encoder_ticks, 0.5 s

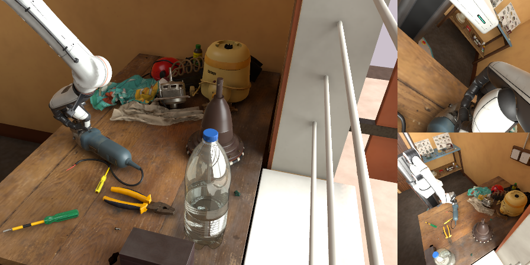R joints 6 36 107 5 83 157, 485 56 826, 14 24 -96, -86 52 0, 0, tips 24 56 155, 26 77 157, 9 62 97, -14 57 87, -29 57 78. Torso joints 534. Base. Camera 711 -999 1511, 14 81 -56, 99 -15 3
2121,2456,3270,2105,2993,3836,0,24,56,155,26,77,157,9,62,97,-14,57,87,-29,57,78,534,0,0,2048

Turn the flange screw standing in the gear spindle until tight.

2125,2453,3273,2113,2993,3832,0,25,61,152,27,72,154,9,63,90,-15,59,80,-30,58,73,534,0,0,2048
